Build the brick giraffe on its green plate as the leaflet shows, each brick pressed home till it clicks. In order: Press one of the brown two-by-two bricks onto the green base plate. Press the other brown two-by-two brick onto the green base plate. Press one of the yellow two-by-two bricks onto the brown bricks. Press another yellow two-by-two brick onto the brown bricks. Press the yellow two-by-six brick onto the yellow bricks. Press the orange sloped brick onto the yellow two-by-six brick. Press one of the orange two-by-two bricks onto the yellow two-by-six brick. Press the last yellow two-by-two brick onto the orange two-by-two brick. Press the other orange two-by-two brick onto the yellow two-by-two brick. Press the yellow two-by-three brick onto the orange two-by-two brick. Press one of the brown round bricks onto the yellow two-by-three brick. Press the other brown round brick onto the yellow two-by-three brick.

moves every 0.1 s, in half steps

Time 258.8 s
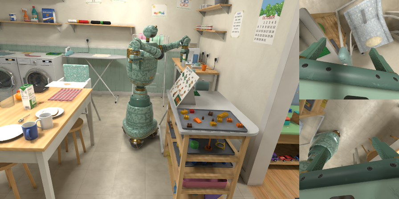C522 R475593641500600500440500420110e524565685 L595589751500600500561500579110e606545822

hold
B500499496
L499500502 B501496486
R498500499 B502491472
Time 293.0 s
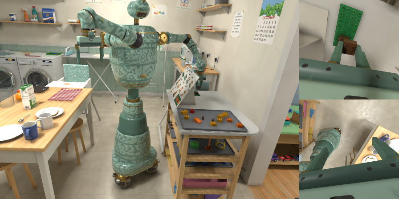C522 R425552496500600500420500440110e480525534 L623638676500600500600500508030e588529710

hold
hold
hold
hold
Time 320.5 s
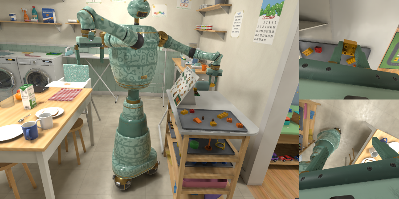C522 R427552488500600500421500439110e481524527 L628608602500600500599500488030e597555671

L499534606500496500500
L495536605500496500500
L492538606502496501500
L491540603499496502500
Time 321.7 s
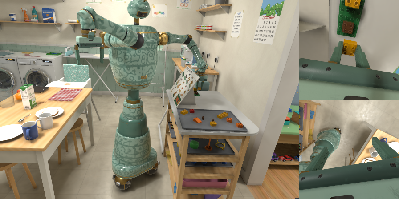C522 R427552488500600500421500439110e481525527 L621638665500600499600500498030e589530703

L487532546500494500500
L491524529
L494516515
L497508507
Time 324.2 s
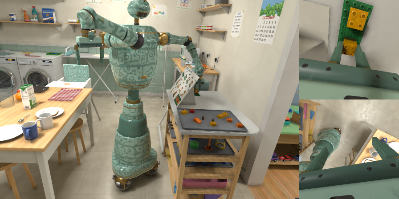C522 R427552488500600500421500439110e481525527 L619647672500600500600500502030e589534703

hold
hold
hold
L498496499
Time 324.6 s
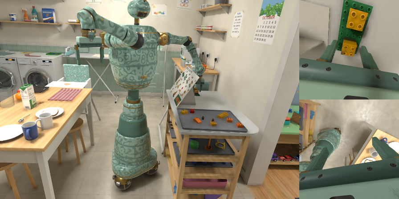C522 R427552488500600500421500439110e481525527 L619648672500600500600500502058e589534703

L499482497
L503464497500502500500
L518456487500510500500
L533460476500518500488
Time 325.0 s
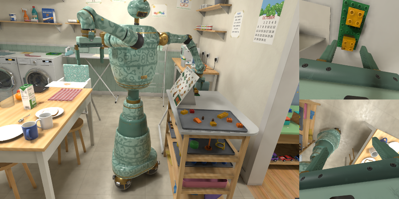C522 R427552488500600500421500439110e481525527 L620642671500600500600500499058e589529703

L547476464500526500500
L556490459499532502500
L559498456499534502500
L559498456500536500500
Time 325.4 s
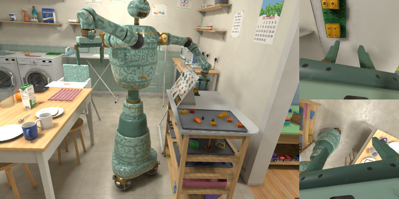C522 R427552488500600500421500439110e481525527 L631638663499600500597501477046e589538701

L555498456501536498500
L549498461501534498500
L539496470500534500500
L527494478500532500500
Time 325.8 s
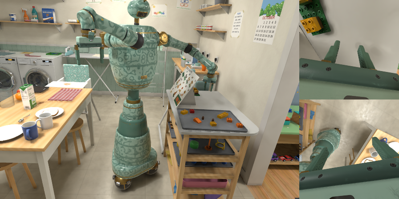C522 R427552488500600500421500439110e481525527 L642638654499600500589501454046e591549694

L515496489501522498500
hold
hold
hold
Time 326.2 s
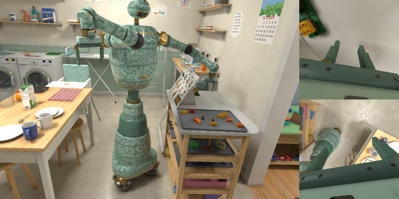C522 R427552488500600500421500439110e481525527 L644637653500600500583500445046e591551692

hold
B503499496
B507496490
B512493482
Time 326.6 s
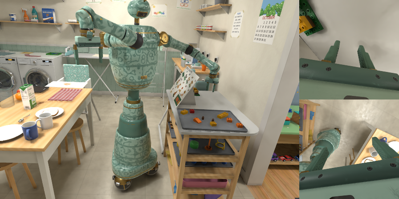C522 R425551488500600500420500440110e480525525 L644637648500600500583500444046e592551690

B517490474
B521488467
B525485463
B527484460
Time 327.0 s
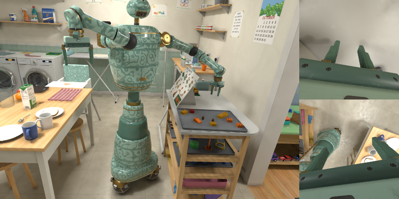C522 R415552483500600500415500447110e472525515 L646637624500600500578500437046e598551669

B528483457
B529483456
B529483457
B527484459
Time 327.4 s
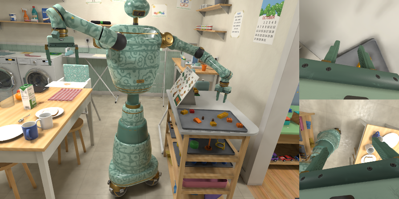C522 R396552476500600500409500459110e459524502 L645637585500600500568500427046e604551639

B524486464
B520488469
B516491476
B512493483
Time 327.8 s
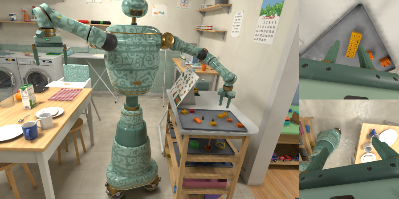C522 R386552474500600500406501467110e449524494 L642637563500600500562500422046e605551617

B506496491
hold
hold
hold
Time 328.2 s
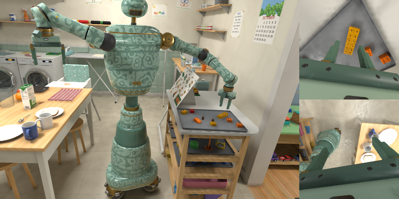C522 R383552474500600500405500468110e447524492 L642637559500600500561500421046e605551613

hold
hold
hold
hold
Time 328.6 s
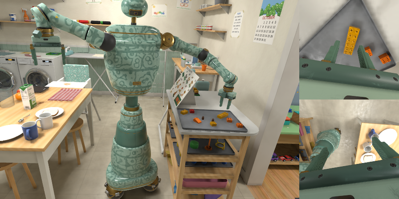C522 R383552474500600500405500468110e447525492 L642637559500600500561500421046e605551613

L497514497
L495528490
L495540485
L497544486
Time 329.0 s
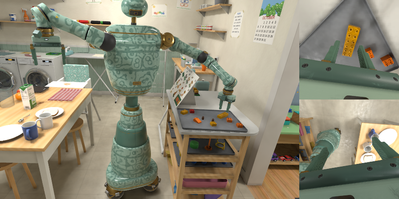C522 R383552474500600500405500468110e447525493 L641642557500600500561500421046e604555611

L496548492
L497544497
L498532499
L500520500
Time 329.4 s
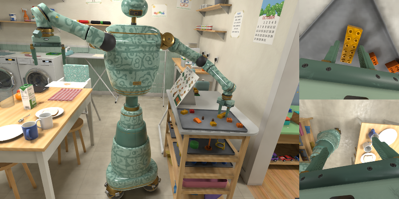C522 R384552474500600500405500468110e447525493 L641652555500600500561500421046e602562606

hold
hold
hold
L499500502500500500460
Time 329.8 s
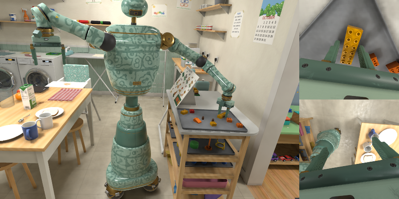C522 R383552474500600500405500468110e447525493 L641652555500600500561500421046e601562606

L500500500500500500460
L500500500500500500462
hold
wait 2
L499480502
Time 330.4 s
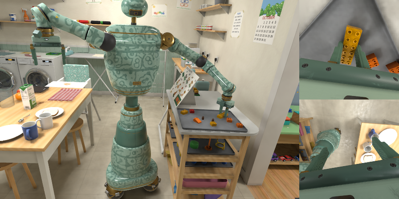C522 R383552474500600500405500468110e447525493 L641652555500600500561500421030e601562606

L500458506
L498442529500496500500
L493442557500490500500
L491448580499486502500
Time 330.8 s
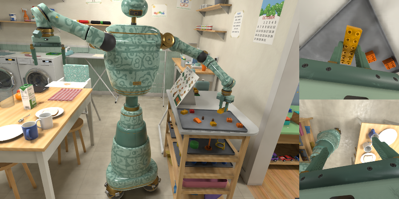C522 R384552474500600500405500468110e447525493 L640644559501600500563500422030e604552615

L490458588499484502500
L491464582499482502500
L491470569499482502500
L493476553499482502500
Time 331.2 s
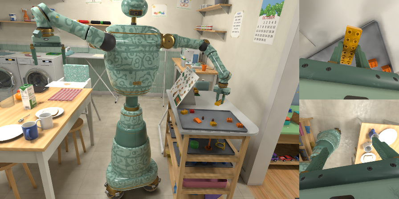C522 R383552474500600500405500468110e447525493 L638635578501600500573499431030e606532623

L497482537500484500500
L499488521502490501500
hold
hold
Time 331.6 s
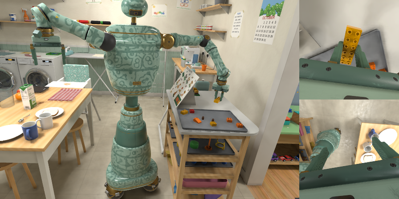C522 R383552474500600500405500468110e447525493 L638633583500600500578500437030e606526623

hold
L500500500
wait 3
L498500499
hold
L500500500
hold
B500500504
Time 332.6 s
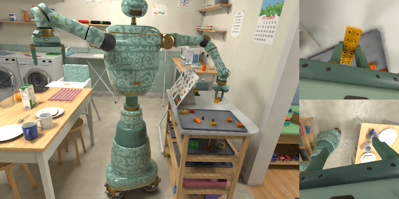C522 R383552474500600500405500468110e447525493 L638633583500600500578500437030e606527623

B499501515
B497502530
L501500503498500499500 B495503545
L501500503 B494504558
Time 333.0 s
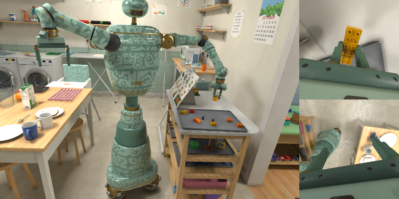C522 R393552468500600500408501461110e455524492 L639633597500600500582500443030e604527635

B493505568
B493505573
B493505574
B493505570
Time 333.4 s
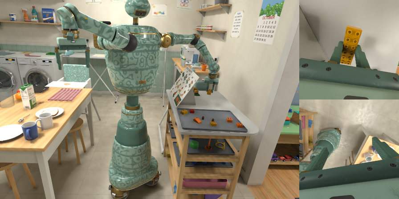C522 R421552459500600500418500443110e476525495 L635633634500600500592500461030e593526664

B493505563
B495504552
B496502538
B498501521
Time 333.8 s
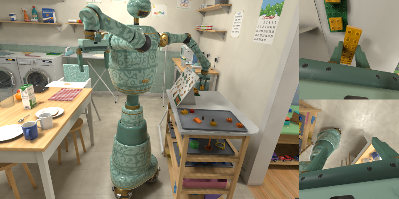C522 R442551456500600500427500431110e492525499 L627633662500600500597500476030e581526685

hold
hold
hold
hold
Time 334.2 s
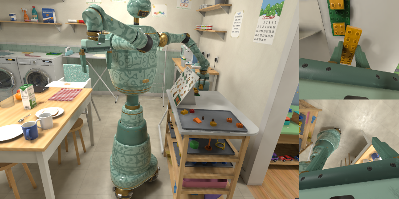C522 R444552455500600500428500430110e493525500 L626633664500600500597500477030e580526687

hold
L492498516500492500500
L483500534500482500500
L476502553500478500500
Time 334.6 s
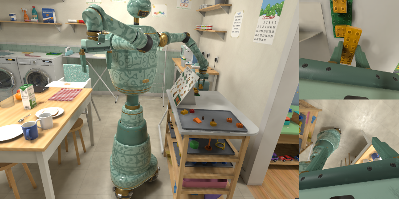C522 R444552455500600500428500430110e493525500 L625633667500600500599500483030e580524687

L471506560500480500500
L475512557500480500500
L479518544499482502500
L488518526501486503500
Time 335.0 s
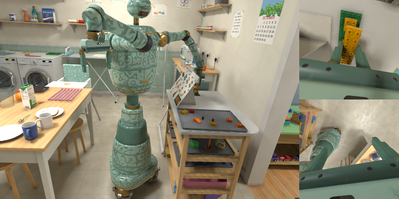C522 R444552455500600500428500430110e493525500 L620636678500600500600500497030e579521687

L496514511502492501500
L499508504500496500500
hold
hold
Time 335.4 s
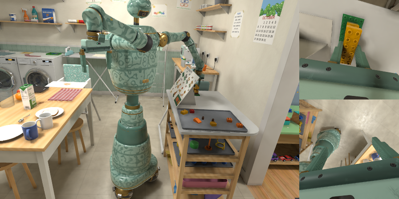C522 R444552455500600500428500430110e493525500 L619638680499600500600501501030e579523687

hold
hold
hold
L499498502
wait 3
L497504501
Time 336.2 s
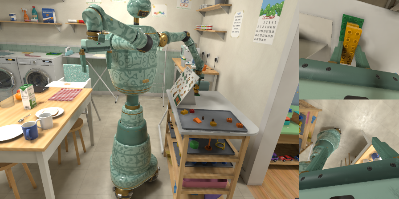C522 R444552455500600500428500430110e493525500 L619638680499600500600501501030e579523687

L497508501
L497512501501498498500
L499514502
L500512500500500500500
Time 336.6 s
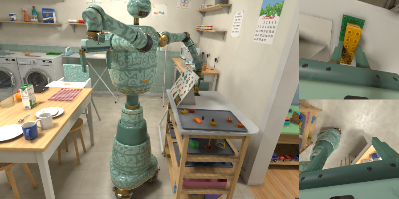C522 R444552455500600500428500430110e493525500 L619640680500600500600500502030e579525687

L500510500
L500510500
L497510501
L497510501
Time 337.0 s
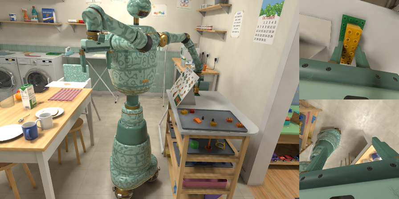C522 R444552455500600500428500430110e493525500 L619642680500600500600500502030e579527687

L499514502
L499516502
L497520501
L497522501
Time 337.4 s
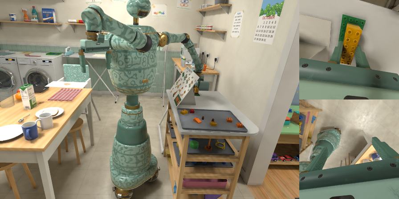C522 R444552455500600500428501430110e493525500 L619642680500600500600500502030e579527687

L497524501
L497524501
hold
L497514501
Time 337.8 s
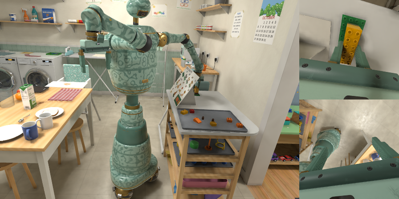C522 R443552455500600500428501430110e493525500 L619643680500600500600500502030e579528687

L497504501
L497500501
hold
hold
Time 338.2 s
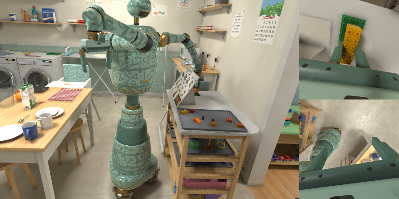C522 R444552455500600500428500430110e493525500 L619643680500600500600500502030e580527687

hold
hold
L500500500500500500528
hold
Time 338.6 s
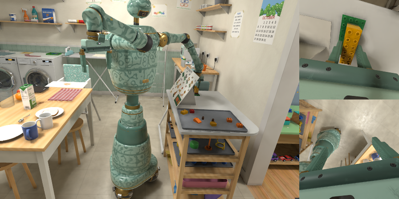C522 R444552455500600500428500430110e493524500 L619643680500600500600500502051e579527687

hold
hold
L500496500
L498480499
L501462498500502500488
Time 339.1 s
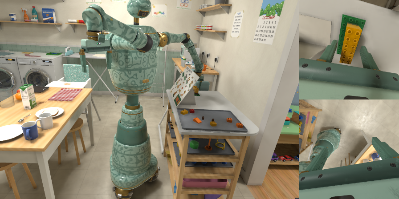C522 R444552455500600500428500430110e493525500 L619641680500600500600500502058e579526687

L521452491500512500500
L544458480500526500500
L565476458500534500500
L576492439499536502500
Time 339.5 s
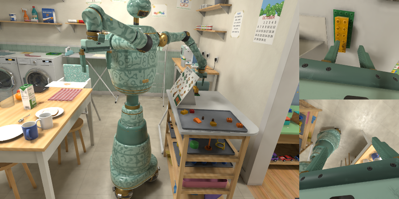C522 R444552455500600500428500430110e493525500 L627633676500600500599500486046e580524687

L576494424500536500500
L566492416500536500500
L556486408501536498500
L549484403501536498500
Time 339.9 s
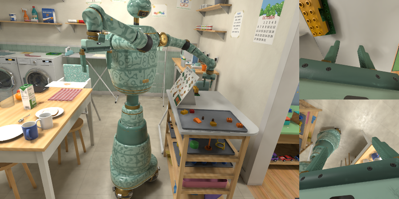C522 R444552455500600500428500430110e493525500 L641632658499600500592501460046e582542683

L542480398501536498500
L535480396500536500500
L527478395500538500500
L520478394500538500500
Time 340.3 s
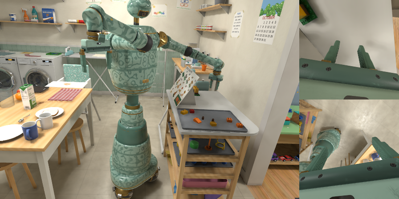C522 R444552455500600500428500430110e493525500 L648628639499600500580501440046e587554670

L515476392500536500500
L509476390500536500500
L502476392500536500500
L496478392500538500500
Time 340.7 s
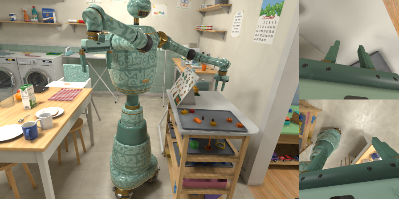C522 R444552455500600500428500430110e493525500 L650622614499600500559501419046e591558655

L491478392498538499500
L485478392498536499500
L479482392500536500500
L474484392500536500500
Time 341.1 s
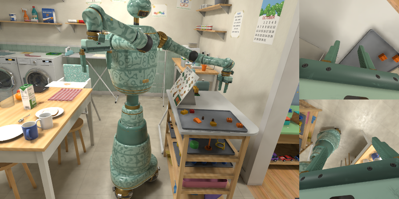C522 R444552455500600500428500430110e493525500 L648618594500600500538500408046e593559640

L469486394500538500500
L464488397500538500500
L457492398500536500500
L450496400497536501500
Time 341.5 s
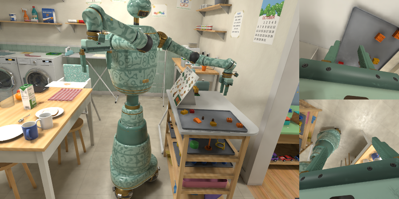C522 R444552455500600500428500430110e493525500 L640615570500600501508501400046e592560624

L444502404497536501500
L438508409500538500500
L433514415500538500500
L428520420500536500500
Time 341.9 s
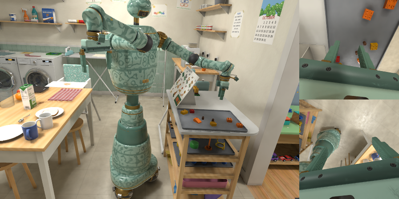C522 R444552455500600500428500430110e493525500 L629616553500600501485501401046e588561612

L420528427500536500500
L418534435499536502500
L415544447499538502500
L414550457497538501500
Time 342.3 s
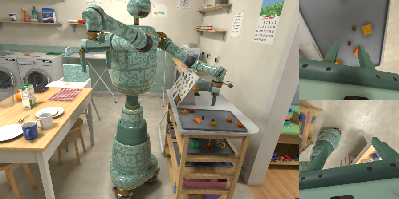C522 R444552455500600500428500430110e493525500 L610623537500600501456501410046e582566604

L416556468498536499500
L420556479500536500500e476530495
L434552488500536500500
L448546496499538502500
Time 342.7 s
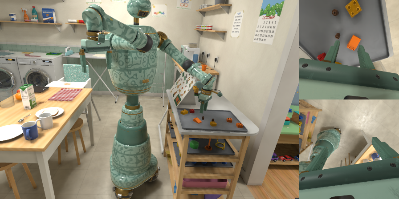C522 R444552455500600500428500430110e493525500 L595633532501600501436501423046e577573602

L463538501499538502500
L476526502499534502500
L489514502500522500500
hold
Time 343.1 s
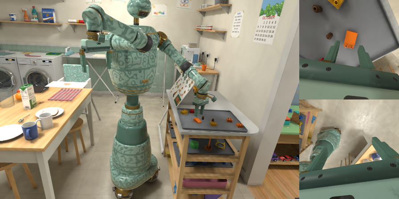C522 R444552455500600500428500430110e493525500 L589641532500600500419500441046e574576603

hold
hold
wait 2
L502498501
hold
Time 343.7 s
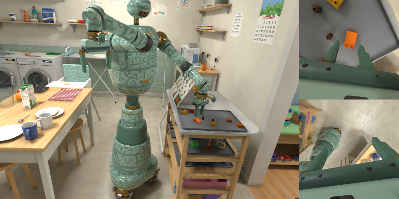C522 R444552455500600500428500430110e493525500 L589641532500600500418501442046e574576603

hold
hold
L497514501
L494530500
L494542500497502501500
